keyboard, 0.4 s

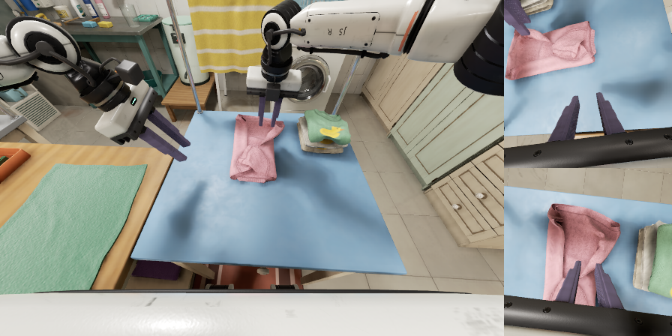R 49 338 454, -3 98 20, 100 4 -8, 28. L -182 316 307, 38 92 12, -2 14 -99, 35. Base. Head 0 52. Camera 1228, 0 79 61, 100 0 0

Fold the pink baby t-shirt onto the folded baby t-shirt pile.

R> d29 f9 w31 i4 q1
